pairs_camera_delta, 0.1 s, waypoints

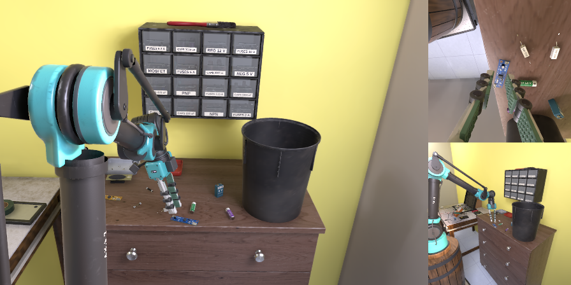R -123 190 1057, 25 91 33, 30 -39 87, 24. Camera 680, 4 -91 -42

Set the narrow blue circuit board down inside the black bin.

position x=+2 y=+6 z=+8 rotation rx=-0.1 ry=-1.1 rz=-0.6
